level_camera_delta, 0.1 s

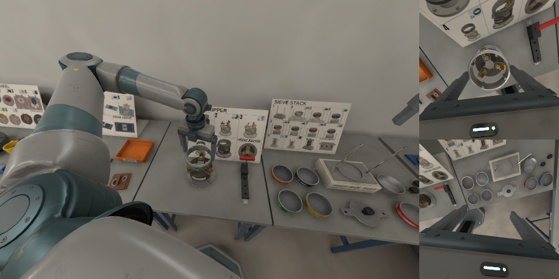R 516 208 233, 0 100 0, 87 0 -49, 128. L -50 493 387, 0 100 0, 93 0 -36, 123. Base. Camera 681, 0 72 69, 100 0 0

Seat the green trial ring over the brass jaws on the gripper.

R499500500 L503502500500500499490 B500500500
